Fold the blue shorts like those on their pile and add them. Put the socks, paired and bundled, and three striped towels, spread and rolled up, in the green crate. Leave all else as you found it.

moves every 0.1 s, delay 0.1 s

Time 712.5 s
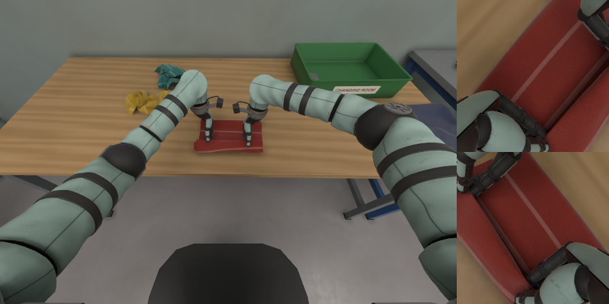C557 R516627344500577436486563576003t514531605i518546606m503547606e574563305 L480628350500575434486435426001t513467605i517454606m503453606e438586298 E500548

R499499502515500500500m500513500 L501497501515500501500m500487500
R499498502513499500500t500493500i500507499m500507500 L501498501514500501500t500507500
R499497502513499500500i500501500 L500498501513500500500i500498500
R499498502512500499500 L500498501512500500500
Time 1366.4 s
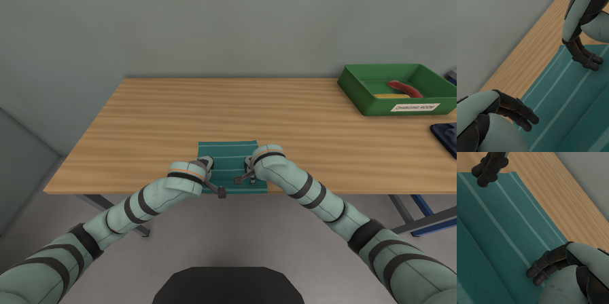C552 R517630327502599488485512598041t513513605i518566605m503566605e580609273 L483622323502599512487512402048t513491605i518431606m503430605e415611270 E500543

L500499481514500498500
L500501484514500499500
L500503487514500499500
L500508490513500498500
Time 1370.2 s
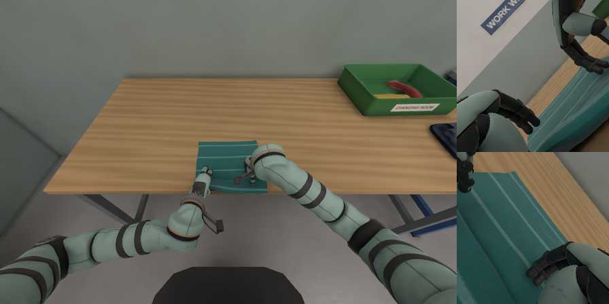C552 R517630328502599488485512598041t513513605i518566605m503566605e580609274 L482627321507584554490554417040t513488605i518435606m503435605e403609263 E500543

L500501497t500495500i500507500m500505500
L500500497t500494500i500507500m500506500
L500500496t500494500i500507500m500506500
L500500496t500494500i500507500m500506500
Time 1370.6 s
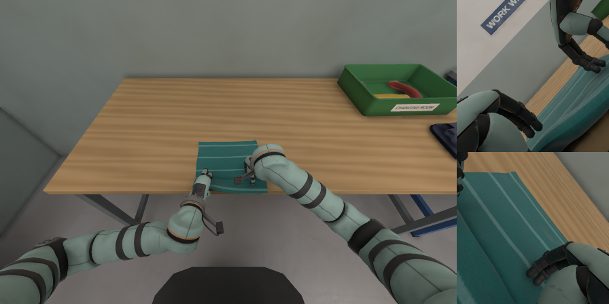C552 R517630328502599488485512598041t513513605i518566605m503566605e580609274 L482628320507584554490554417027t513482605i518443606m503442606e403610262 E500543

L500500497t500494500i500507500m500506500
L500500497t500494499i500507499m500506499
L500500497t500493499i500507499m500506499
L500500497t500494500i500507500m500505500
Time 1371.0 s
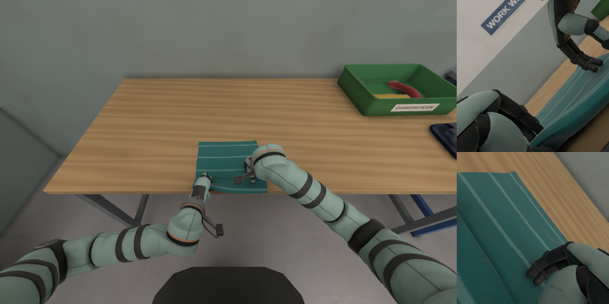C552 R517630328502599488485512598041t513513605i518566605m503566605e580609274 L482629319507584554490554417013t513476605i518452606m503449605e403610261 E500543

L500501497m500504500
L500501497t500495500i500505499m500505500
L499500497t500493499i500506498m500505500
Lt500492499m500506500
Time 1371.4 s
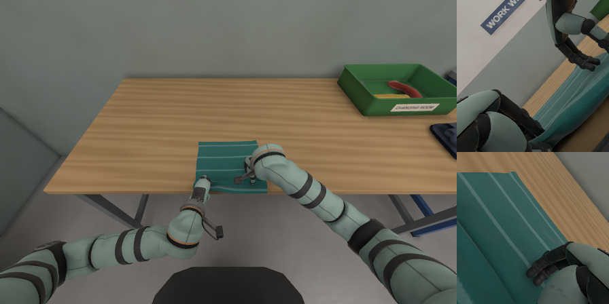C552 R517630328502599488485512598041t513513605i518566605m503566605e580609274 L482630318507584554490554417004t513472605i518456606m503454605e403610261 E500543

Lt500497499i500503499m500506499
Lt500494498m500503498
Lt501487496i498508497m501505497
Lt501481494i498511496m501506497
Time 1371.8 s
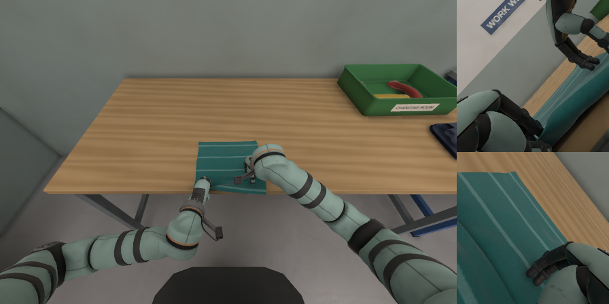C552 R517630328502599488485512598041t513513605i518566605m503566605e580609274 L482630318507584554490554417003t513472606i519456606m503457606e403610260 E500543

Lt502480493i498513495m501507496
hold
Lm500507496
hold
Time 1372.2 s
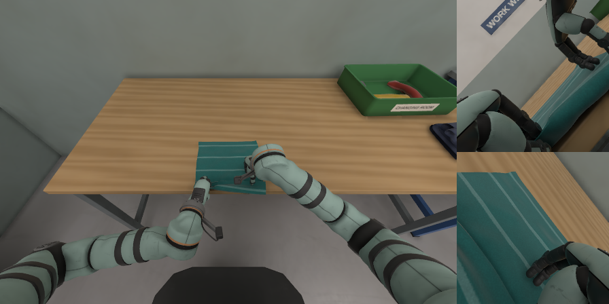C552 R517630328502599488485512598041t513513605i518566605m503566605e580609274 L482630318507584554490554417001t512470605i517457606m504457606e403610260 E500543

Rt500497500i500502500m500503500
R500495501t500496500i500503500m500504500
R500491502501500501500i500503500
R500486503503500501500
R500484503504500501500
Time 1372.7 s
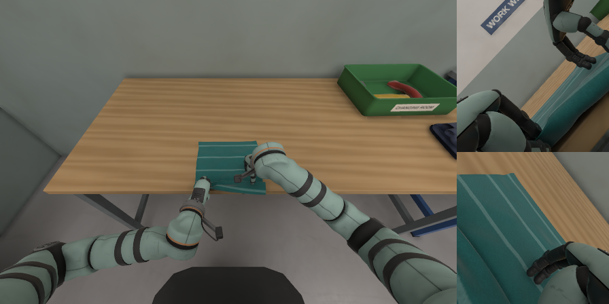C552 R517629328502599489485511598046t513510605i518568605m503569605e580609274 L482630318507584554490554417001t512470605i517457606m503457606e403610260 E500543

R500485500507500501500
R501487495510501502500
R501492488512501502500
R501495483513500502500
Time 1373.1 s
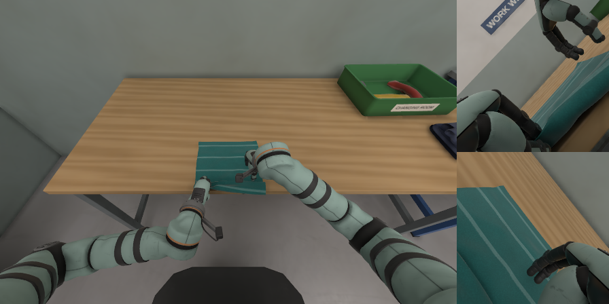C552 R517623329500600499485501599048t513509605i518569605m503569605e581609274 L482630318507584554490554417001t512470605i517457606m503457606e403610260 E500543

R501497481512500502500
R500498480511500502500
R500498480511500501500
R500499481512500501500
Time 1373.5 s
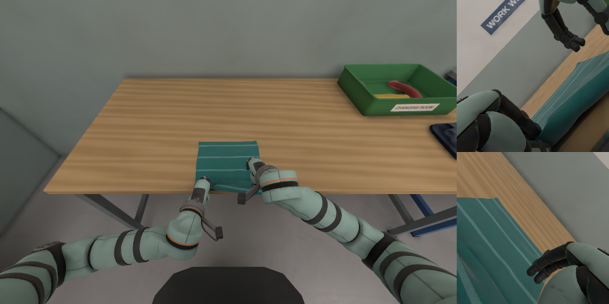C552 R517622322497598518486482597048t513509605i518569605m503569605e586612266 L482630318507584554490554417001t512470605i517457606m503457606e403610261 E500543

R501501483513500502500
R501502486514500502500
R500508490513500502500
R500514492511500502500
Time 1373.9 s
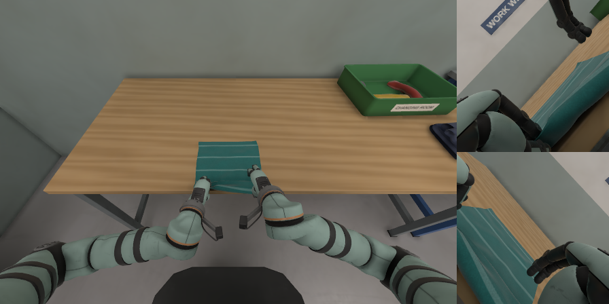C552 R518622316495593537487463592048t513509605i518569605m503569605e592613258 L482630318507584554490554417001t512470605i517457606m503457606e403610261 E500543

R500516494510500502500 L500499499
R500516496508500501500e509497495
R500513498506499501500
R501508499504499501500
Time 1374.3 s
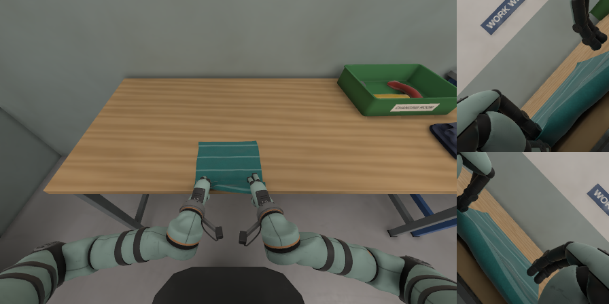C552 R517629314492586551488449585048t513509604i518569605m503569605e596612254 L482630318507584554490554417001t512470605i517457606m503457606e403610261 E500543

R500503499
hold
R500499499
hold
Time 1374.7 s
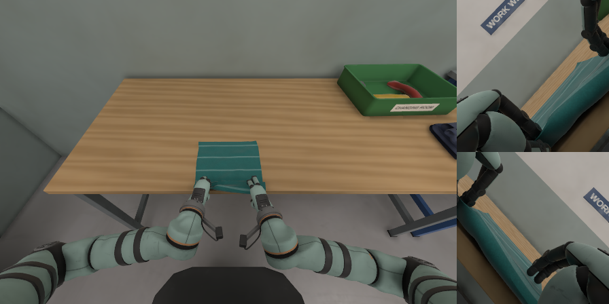C552 R517631314491584554487446583048t513509604i518569605m503569605e597612253 L482630318507584554490554417001t512470605i517457606m503457606e403610261 E500543

hold
R500500502
R500502505
R500502507500501499500
R500500507
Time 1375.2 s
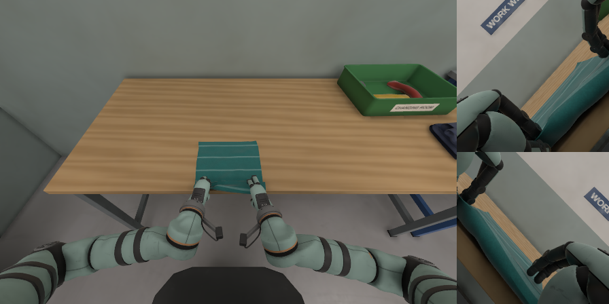C552 R518632315491584553487446583048t513509604i518569605m503569605e597612254 L482630318507584554490554417001t512470605i517457606m503457606e403610261 E500543

R500498507
R500498507
R500496506
R500494505
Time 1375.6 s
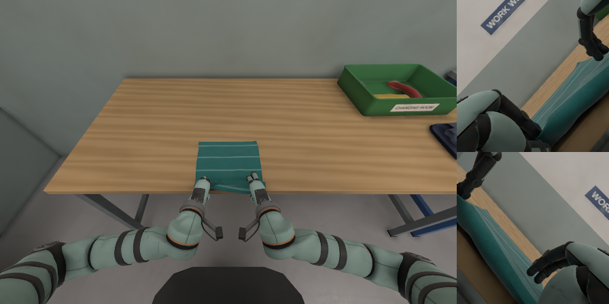C552 R518633318492584553488446583048t513509604i518569605m503569605e596611256 L482630318507584554490554417001t512470605i517457606m503457606e403610261 E500543

R500492503
R500491501
R500491501e501497506
R500492502
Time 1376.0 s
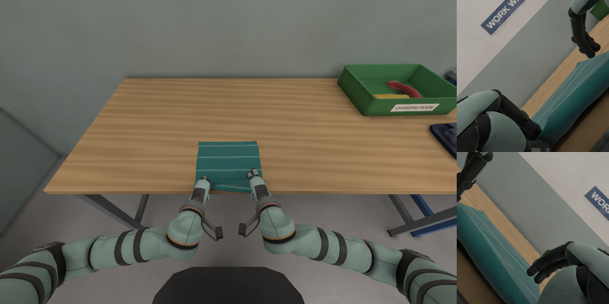C552 R518630320492584553488446583048t513509604i518569605m503569605e596611257 L482630318507584554490554417001t512470605i517457606m503457606e403610261 E500543

R500493504
R500494505
hold
hold
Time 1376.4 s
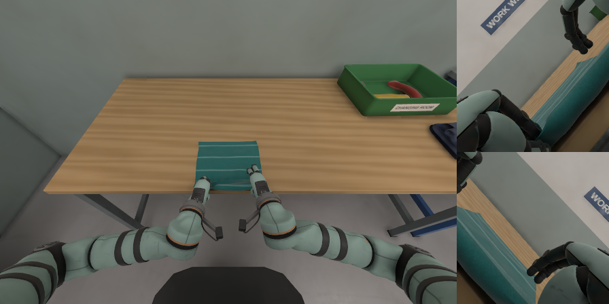C552 R518627322492584553488446583048t513509604i518569605m503569605e596610259 L482630318507584554490554417001t512470605i517457606m503457606e403610261 E500543

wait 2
R500499499t500506500i500495500m500495500
R500500498
R500500497501500500500i500495500m500495500
R500500497t500505500i500495500m500495500
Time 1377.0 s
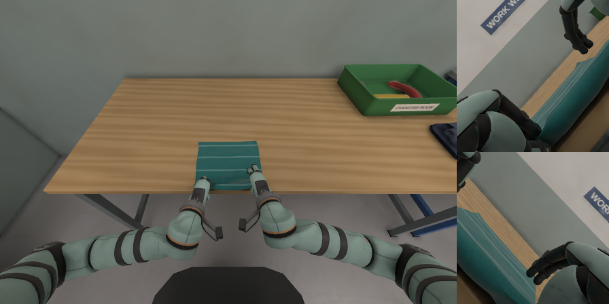C552 R518628322492584553488446583041t513513605i518566605m503566605e596610259 L482630318507584554490554417001t512470605i517457606m503457606e403610261 E500543

R500500497t500504500i500495500m500495500
R500501497t500504500i500495500m500495500
R500501496t500504500i500495500m500495500
Rt500504500i500495500m500495500
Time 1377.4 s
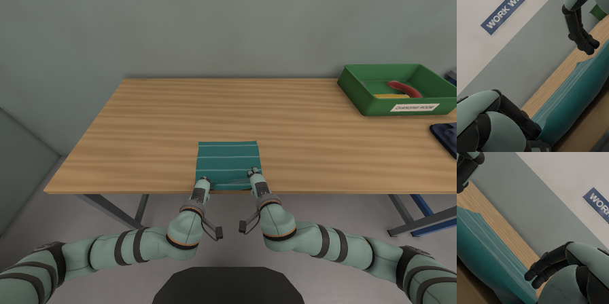C552 R518628321492584554488445583031t513517605i518560605m503560605e596610258 L482630318507584554490554417001t512470605i517457606m503457606e403610261 E500543

R500500497t500504500i500495500m500495500
R500500497t500505500i500494500m500495500
R500500497t500505500i500494500m500495500
R500500497t500505500i500494500m500495500
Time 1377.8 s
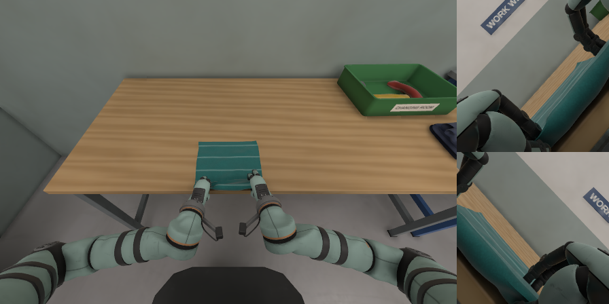C552 R518629320492584554488445583022t513521605i518555605m503555605e596611257 L482630318507584554490554417001t512470605i517457606m503457606e403610261 E500543

R500500497t500505500i500494500m500495500
R500500497t500505500i500494500m500494500
R500500497t500505500i500494500m500494500
R501500497t500506500i500493500m500494500
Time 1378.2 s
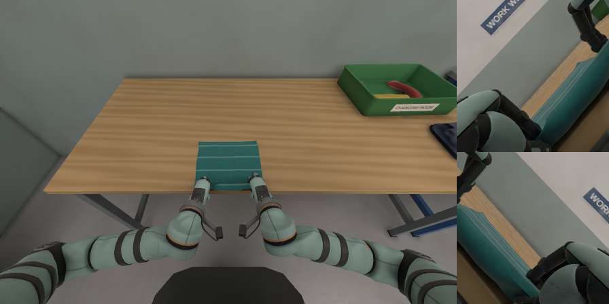C552 R518630319492584554488445583008t513527605i518547606m503549606e596611257 L482630318507584554490554417001t512470605i517457606m503457606e403610261 E500543

Rt500507499i500493498m500494499
R500499499t500508499i500493498m500494499
Rt500504499i500497499m500494499
Rt500511497i499495498m500498499
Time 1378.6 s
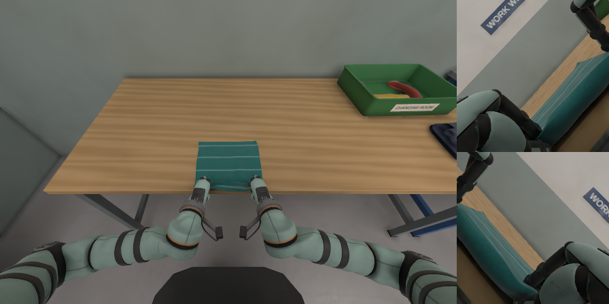C552 R518630318492584554488445583003t513527606i518542605m503543606e597611256 L482630318507584554490554417001t512470605i517457606m503457606e403610261 E500543

Rt501518494i498491496m501496497
Rt502523492i498488494m501494496
R500499499m501494497
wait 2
R500497495499499500500 L500497496499500500500
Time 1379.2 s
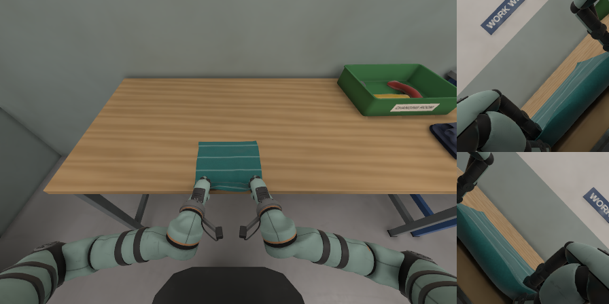C552 R518630318492584554488445583001t513527606i519539605m504542606e597611256 L482630318507584554490554417001t512470605i517457606m503457606e403610261 E500543

R501495491497499500500 L500494492498501500500
R501493488496500500500 L500493488496501501500
R501493485494500500500e500502496 L500493485494500501500e502503496
R500494483492500499500e498503497 L500494484492500501500e504505496
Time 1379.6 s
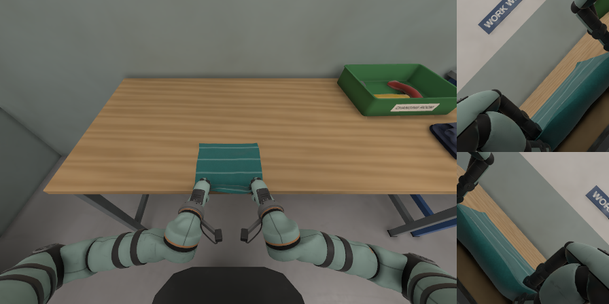C552 R518629315492586551487449585001t513527606i519539605m504542606e597611254 L482629315507586551488551415001t512470605i517457606m503457606e403611259 E500543

R500495484491500498500 L500495484491500501500e506506494
R500495487488500498500 L500495487488499502500e510508494
R500494491486500498500 L500494492485499502500
R500493496484500497500 L500493496484500502500
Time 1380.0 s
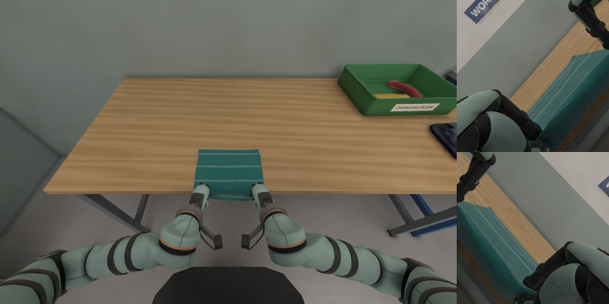C552 R518627308494592537486462591001t513527606i519539605m504542606e595613253 L482627308505593538488538408001t512470605i517457606m503457606e406614257 E500543

R500493500483500497500 L500493499484500503500
R500493506484500498500 L500493505484500503500
R500494510484500497500 L500493511484500502500e527506509
R500495513484500497500e471504516 L500495513484500501500e528504512
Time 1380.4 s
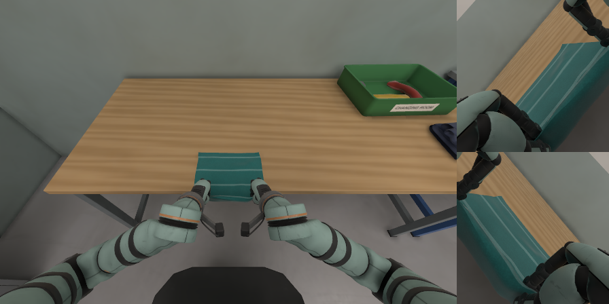C552 R518625308497599514485486598001t513527606i519539604m504542605e586618254 L482625307502599514487514402001t512470605i517457606m503457606e415618256 E500543

R499496514484500498500e472502517 L500496513483500501500e530503511
R499496513483500499500e471500515 L500497513483500501500e530501512
R500497512483500500500e474498516 L500498512484500501500e523496516
R500498511484500499500e484493521 L500498511484500500500e514491522
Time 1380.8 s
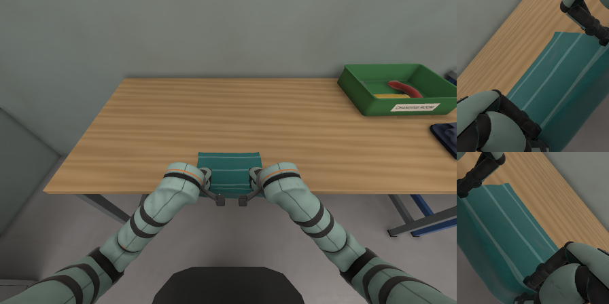C552 R518624313500599488485512598001t513527606i519539604m504542605e573619261 L482624313500599487487488402001t512470605i517457606m503457606e428619261 E500543

R499499510484500499500e496486527 L500498511484499500500e504487526
R499500509484500500500e507481530 L500500509484499500500e494482529
R500501507484500500500e514477530 L500501507484500500500e486478530
R501502505484501500500e515476528 L500502505484500500500e485477528
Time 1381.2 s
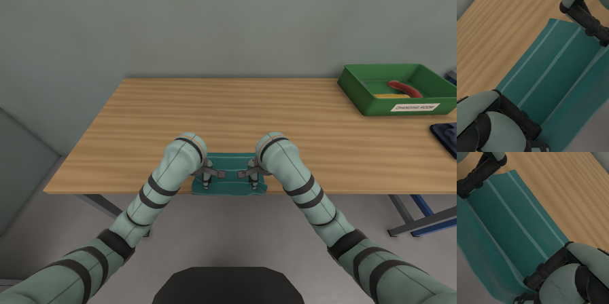C552 R518624317500593463485536592001t513527606i519539604m504542605e570613272 L482624317500593463488463408001t512470605i517457606m503457606e430614272 E500543

R501503504483501500500e511477524 L499504504483500499500e488478524
R500505505483500500500e507478521 L499505505483500499500e492480520
R500505506484500500500e504479520 L500505506484500499500e496480519
R500506506484500501500e501481518 L500505506484499499500e499482517
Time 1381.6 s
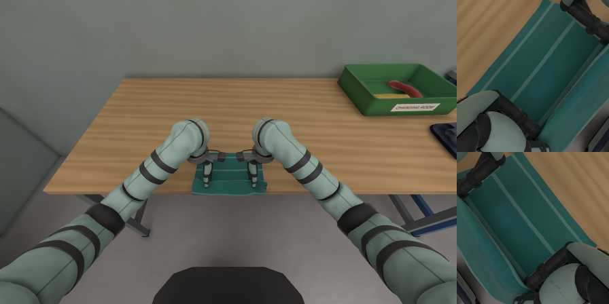C552 R518626319501581441486559580000t513527606i519539604m504541605e575603283 L482626319500580441488441420001t512470605i517457606m503457606e425604283 E500543

R500506506484500501500e498483516 L499506506484499499500e501483516
R501504505488500501500 L499505505488500499500e503487512
R500503503492500501500 L500503503492500499500e504491508
R500501501496500500500
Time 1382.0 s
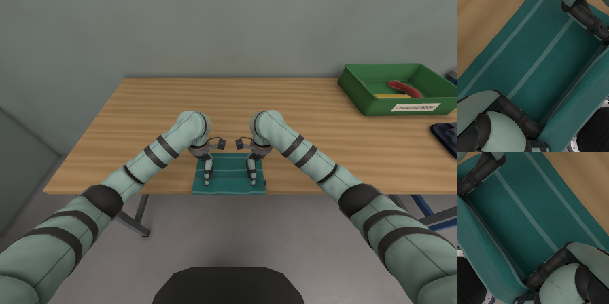C552 R518628321501565424485575564000t513527606i519539604m504541605e575596289 L482628321501565424487425436001t512470605i517457606m503457606e425596289 E500543

L499499499499500500500
hold
hold
R501496497508500500500t501522492e510500498 L499497497508500500500i500511495e492500498
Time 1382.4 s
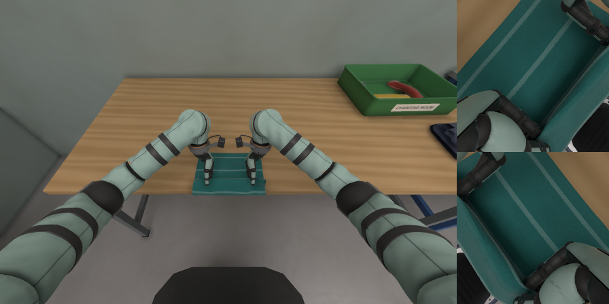C552 R518629322501562422485578561000t513527606i519539604m504541605e574595290 L482629322501562421487422439001t512470605i517457606m503457606e425595291 E500543

R501494494516500500500t501514495i499498499m500502499e516502493 L499495496516500500500t502489496i501504498m500500499
R501496495518500500500t500498499i500516503m500514501e511508489 L500496496518501501500t501505499i501486501m500487500
R500498498517500500500t500487499i500523501m500521501e505512488 L500498498517501501500t500516499i500480500m500482500
R499499500516500500500t500482499i500524499m500518500 L500498500516500500500t500519500i499479499m500484499
